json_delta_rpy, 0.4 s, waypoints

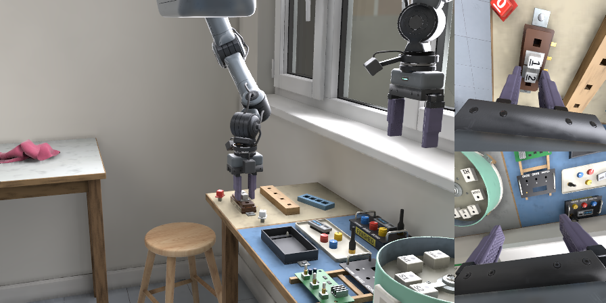R 293 -418 325, 0 0 -100, 0 100 0, 94. L 149 121 43, 0 0 -100, 100 -1 0, 32. Base. Camera -331 -1217 534, 29 92 -25, 95 -30 0

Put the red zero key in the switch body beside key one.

{"left": {"position": {"x": -0.3, "y": 0.8, "z": 17.2}, "rotation": {"roll": 0.0, "pitch": 0.0, "yaw": 0.7}}, "base": {"forward": -0.1, "left": 0.0, "turn_left": 0.0}}
